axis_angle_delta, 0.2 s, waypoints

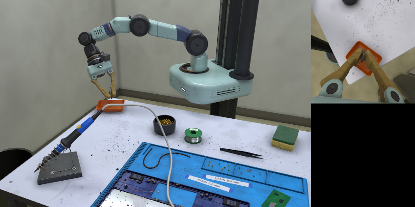R 402 -8 60, -18 59 -79, 98 6 -18, 3. Camera 607 935 486, -34 -83 -44, -92 38 -1

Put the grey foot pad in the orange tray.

position: 0.0 0.0 -0.6; rotation: -0.21 -0.26 0.94 0.1; gripper: 0.0
